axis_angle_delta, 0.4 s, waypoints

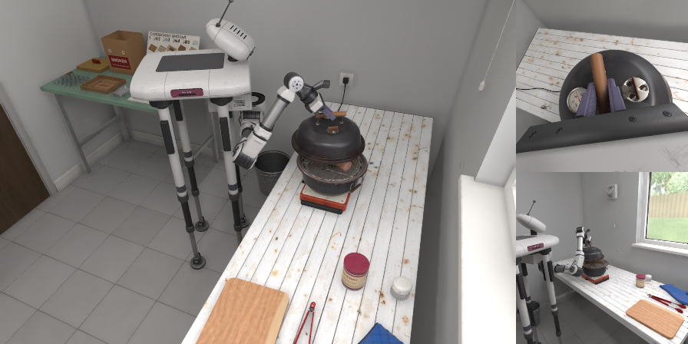R 563 -292 374, 71 4 -70, 3 -100 -4, 21. Base. Camera 249 -1571 1118, 0 78 -62, 100 -4 -4

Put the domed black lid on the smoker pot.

position: 1.2 -4.7 -3.1; rotation: -0.15 -0.83 -0.54 0.8; gripper: 0.0
base: 0.0 0.0 0.0
